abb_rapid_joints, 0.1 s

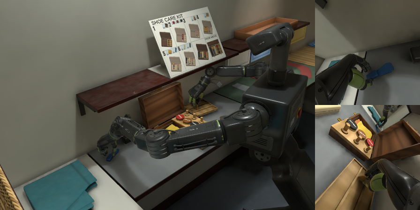R joints 63 56 -68 81 101 -57 -60, 545 -280 49, 16 -5 -99, 31 95 0, 0, tips 15 39 124, 22 54 125, 4 53 124, -10 43 56, -22 42 51. L joints 76 39 -86 60 54 -54 53, 673 342 37, 0 0 -100, -94 -34 0, 26, tips 15 -27 125, 24 -67 125, 6 -68 125, -10 -40 66, -21 -39 60. Torso joints 392. Base. Camera -245 1056 913, 56 -68 -48, -79 -60 -6
T_ROB_R: MoveAbsJ [62.8,55.5,-68.1,81.1,101.0,-57.1,-60.4], vmax, fine, tool0;
T_ROB_R: g_MoveTo 0.0;
T_ROB_R: Set_thumb [15.2,39.0,124.0];
T_ROB_R: Set_index [22.1,54.1,125.2];
T_ROB_R: Set_middle [3.8,52.9,124.4];
T_ROB_R: Set_ring [-10.0,42.8,56.1];
T_ROB_R: Set_little [-22.0,42.0,50.8];
T_ROB_L: MoveAbsJ [75.7,39.3,-86.2,59.9,53.8,-53.8,53.0], vmax, fine, tool0;
T_ROB_L: g_MoveTo 26.0;
T_ROB_L: Set_thumb [14.9,-26.6,124.7];
T_ROB_L: Set_index [23.9,-67.5,125.3];
T_ROB_L: Set_middle [6.1,-67.7,124.7];
T_ROB_L: Set_ring [-10.0,-40.2,65.7];
T_ROB_L: Set_little [-21.1,-39.2,59.9];
Set_torso [392.0];
Set_base [0.0,0.0,0.0];

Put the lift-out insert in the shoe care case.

T_ROB_R: MoveAbsJ [61.7,59.4,-68.8,87.5,97.5,-53.5,-51.2], vmax, fine, tool0;
T_ROB_R: g_MoveTo 0.3;
T_ROB_R: Set_thumb [14.2,74.4,104.9];
T_ROB_R: Set_index [19.7,37.9,117.3];
T_ROB_R: Set_middle [5.2,37.6,115.4];
T_ROB_R: Set_ring [-10.1,43.0,56.1];
T_ROB_R: Set_little [-21.6,42.0,50.7];
T_ROB_L: MoveAbsJ [75.7,39.2,-86.2,59.8,53.8,-53.8,52.9], vmax, fine, tool0;
T_ROB_L: g_MoveTo 25.8;
T_ROB_L: Set_thumb [15.0,-26.6,124.8];
T_ROB_L: Set_index [23.9,-67.4,125.3];
T_ROB_L: Set_middle [6.1,-67.6,124.8];
T_ROB_L: Set_ring [-10.0,-40.2,65.4];
T_ROB_L: Set_little [-21.6,-39.2,59.3];
